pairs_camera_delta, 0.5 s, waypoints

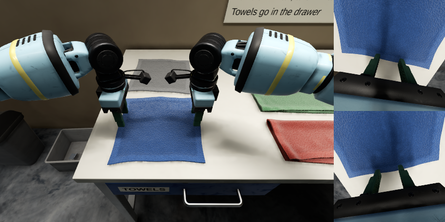R 92 16 500, 0 70 71, 0 -71 70, 44. L -139 17 497, 0 70 72, -1 72 -70, 47. Base. Head 0 46. Camera 1217, 0 -70 -72

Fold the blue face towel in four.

R: position x=+3 y=+20 z=+23 | L: position x=-2 y=+22 z=+23
